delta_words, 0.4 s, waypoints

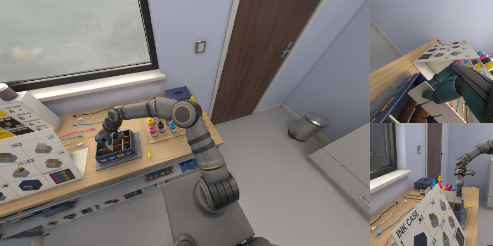R -396 561 317, -10 100 1, -94 -9 -33, 0, tips 13 32 105, 21 43 106, 6 43 106. Base. Camera 710, 0 78 63, 100 0 0

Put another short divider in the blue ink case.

R right 2 down 11 near 2 tipaway 5 tipleft 2t502512496i498495498m499494497 B500500500
